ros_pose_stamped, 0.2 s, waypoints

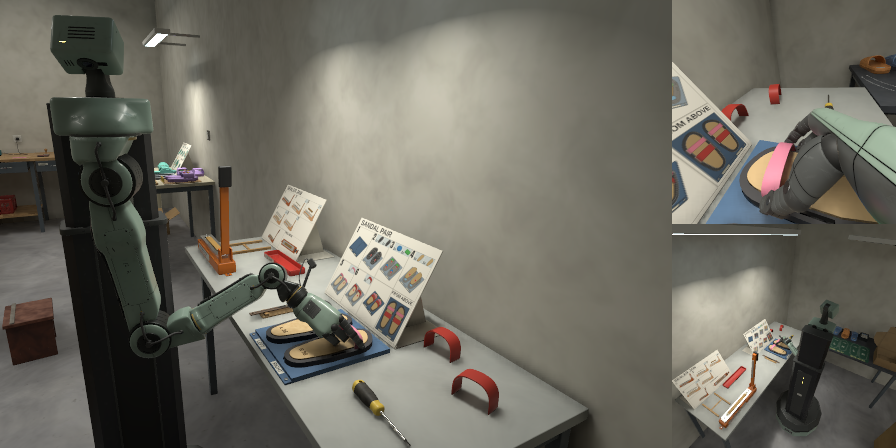R 300 516 45, -1 67 -75, 100 0 -1, 60, tips 20 2 149, 20 109 150, 8 54 76, -13 51 67. Base. Camera 1203 -53 644, -84 48 -26, 50 87 1
pose: {position: {x: 0.2997, y: 0.5157, z: 0.0454}, orientation: {x: -0.663, y: -0.658, z: -0.249, w: 0.255}}
gripper: {position: 0.0599}
thumb: {thumb_x: 0.0205, thumb_y: 0.0024, thumb_z: 0.1492}
index: {index_x: 0.0200, index_y: 0.1091, index_z: 0.1504}
middle: {middle_x: 0.0080, middle_y: 0.0536, middle_z: 0.0762}
ring: {ring_x: -0.0133, ring_y: 0.0513, ring_z: 0.0670}
base: {forward: 0.0000, left: 0.0000, turn_left: 0.000}

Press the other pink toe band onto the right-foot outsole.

pose: {position: {x: 0.2996, y: 0.5176, z: 0.0374}, orientation: {x: -0.665, y: -0.659, z: -0.244, w: 0.253}}
gripper: {position: 0.0446}
thumb: {thumb_x: 0.0208, thumb_y: 0.0410, thumb_z: 0.1461}
index: {index_x: 0.0220, index_y: 0.0719, index_z: 0.1474}
middle: {middle_x: 0.0081, middle_y: 0.0532, middle_z: 0.0764}
ring: {ring_x: -0.0133, ring_y: 0.0513, ring_z: 0.0669}
